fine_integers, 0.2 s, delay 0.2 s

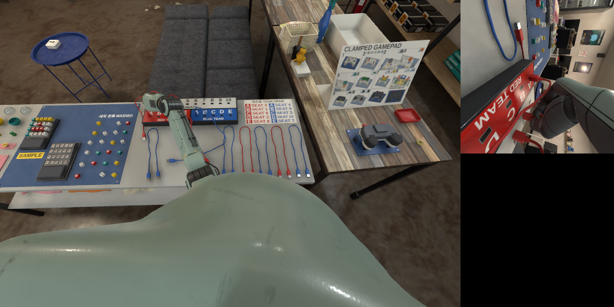R 675 518 72, 80 21 -57, -26 97 0, 0, tips 19 45 148, 22 68 150, 8 53 82, -13 49 74. Base. Camera 91 14 786, 46 11 -88, 23 -97 0
67487,51755,7243,-2811,21595,1471,0,1879,4462,14800,2166,6839,14970,814,5277,8179,-1334,4907,7372,0,0,0

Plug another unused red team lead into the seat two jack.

67323,51841,7946,-2833,21649,1406,1228,1997,3488,14833,2013,7958,14994,817,5199,8682,-1334,4807,7972,7,0,-3
